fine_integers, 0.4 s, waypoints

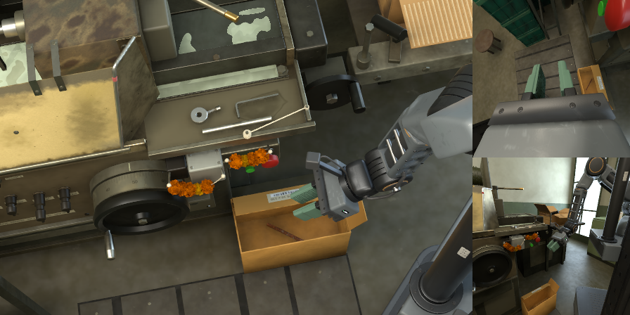R -24 449 773, -60 57 -57, 74 66 -12, 26. Camera -461 198 2188, 29 27 -92, 57 -82 -6
-2377,44912,77320,-9622,-19702,-3439,2577

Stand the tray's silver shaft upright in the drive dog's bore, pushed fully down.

-5756,48067,87689,-8775,-21649,-1571,2577
